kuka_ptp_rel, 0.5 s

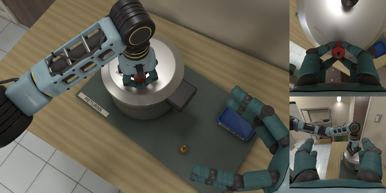R joints 34 19 -1 101 -74 89 -134, 475 -90 436, -1 100 -7, 100 1 -4, 112, tips 19 -66 131, 19 66 131, -19 66 131, -19 -66 131. L joints 64 12 -45 61 48 -107 164, 588 133 212, 0 0 -100, 67 -74 0, 12, tips 19 15 130, 19 -13 131, -19 -2 129, -19 4 130. Torso joints 794. Base. Camera 344 -61 807, 32 24 -92, 52 -86 -5

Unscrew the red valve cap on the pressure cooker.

L: GRIP(18.7)
L: SET_thumb({thumb_x 0.2, thumb_y 3.1, thumb_z 0.7})
L: SET_index({index_x 0.0, index_y -7.2, index_z 1.2})
L: SET_middle({middle_x 0.0, middle_y -6.7, middle_z 1.1})
L: SET_ring({ring_x 0.0, ring_y 7.6, ring_z 1.0})
